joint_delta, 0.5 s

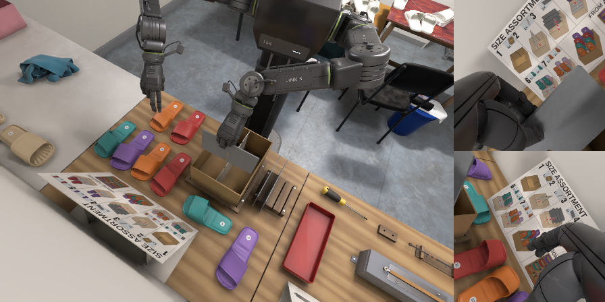R joints 119 74 -120 110 85 -50 20, 521 -321 1087, 0 0 -100, 95 31 0, 81, tips 13 -8 104, 20 86 105, 5 87 105, -8 33 56, -18 33 50. L joints 106 7 -112 86 65 -60 79, 585 -66 1068, 7 3 -100, -98 20 -6, 0, tips 13 -33 104, 20 -44 105, 5 -43 105, -8 -36 47, -18 -35 43. Torso joints 785. Base. Camera 978 17 1690, -51 -9 -86, -35 93 11

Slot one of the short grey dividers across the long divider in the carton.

R500500500500501501499500t500500501i500500500m500500500r500500500l500500500 L493480494486489490509500t501485494i498506498m500508496r500500500l500500500 B500500500
